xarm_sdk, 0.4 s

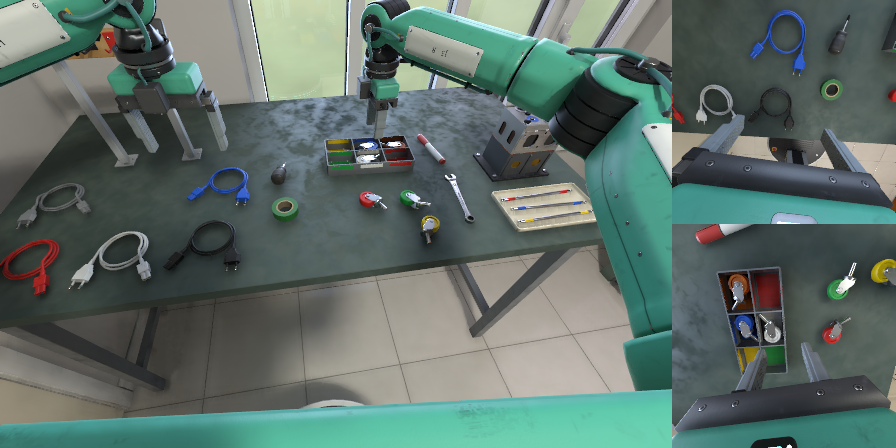R 740 -121 143, 1 -1 -100, -99 -17 -1, 50. L 566 234 227, 0 0 -100, 0 -100 0, 110. Camera 133 -3 514, 64 -3 -77, -4 -100 0
right.set_servo_cartesian([739.9, -121.4, 143.1, -179.7, -0.5, -80.5])
right.set_gripper_position(384)
left.set_servo_cartesian([565.8, 233.7, 226.6, 180.0, 0.1, 0.0])
left.set_gripper_position(850)

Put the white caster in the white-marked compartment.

right.set_servo_cartesian([730.0, -123.3, 156.2, -179.9, -0.4, -80.5])
left.set_servo_cartesian([566.2, 233.6, 226.5, 180.0, 0.1, 0.0])
